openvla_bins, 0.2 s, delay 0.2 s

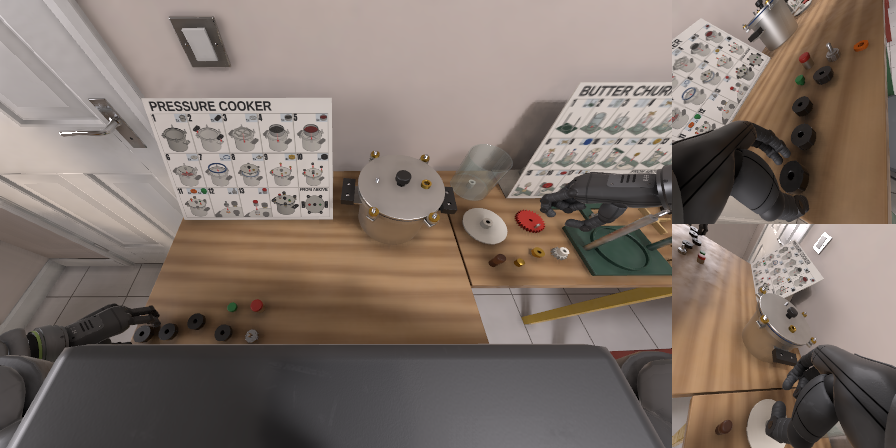R 393 -7 398, 0 53 85, -76 -55 34, 8, tips 15 25 91, 14 54 92, 5 36 62, -8 33 55, -18 33 50. L -408 227 466, 0 53 85, -64 65 -41, 45, tips 13 -11 104, 20 -68 105, 5 -68 105, -9 -33 55, -18 -33 50. Base. Head 0 58. Camera 537, 0 -53 -85

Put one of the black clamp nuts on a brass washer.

128 128 128 128 128 128 25 128 128 128 128 128 128 128 128 128 128 128 128 128 128 128 128 128 128 128 128 128 137 127 127 128 128 129 128 128 130 128 128 128 128 128 128 128 128 128 128 128 128
